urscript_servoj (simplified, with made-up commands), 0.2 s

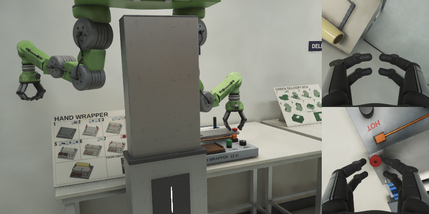R joints 63 -15 42 83 123 143 -6, 243 -522 112, -1 0 -100, 39 92 -1, 39, tips 18 -28 147, 18 27 147, -18 27 147, -18 -27 147. L joints 35 17 77 20 118 150 27, 497 492 311, 0 0 -100, -57 82 0, 14, tips 18 15 131, 18 -15 131, -18 -15 130, -18 15 131. Torso joints 841. Base. Camera -980 281 462, 94 -30 -15, -31 -95 -4
right: servoj([1.0999, -0.2671, 0.7398, 1.4503, 2.1494, 2.4937, -0.1084])
right: rq_move(175)
right: set_thumb([0.018, -0.028, 0.147])
right: set_index([0.018, 0.027, 0.147])
right: set_middle([-0.018, 0.027, 0.147])
right: set_ring([-0.018, -0.027, 0.147])
left: servoj([0.6153, 0.2998, 1.3395, 0.3443, 2.0576, 2.6219, 0.4753])
left: rq_move(227)
left: set_thumb([0.018, 0.015, 0.131])
left: set_index([0.018, -0.015, 0.131])
left: set_middle([-0.018, -0.015, 0.130])
left: set_ring([-0.018, 0.015, 0.131])
set_torso([0.841])
set_base([0.000, 0.000, 0.0000])

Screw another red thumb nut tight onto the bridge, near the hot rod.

right: servoj([1.0862, -0.3355, 0.8217, 1.4226, 2.1790, 2.4529, -0.5264])
right: set_index([0.018, 0.028, 0.146])
right: set_middle([-0.018, 0.026, 0.146])
left: set_index([0.018, -0.014, 0.130])
set_base([0.000, 0.000, 0.0003])
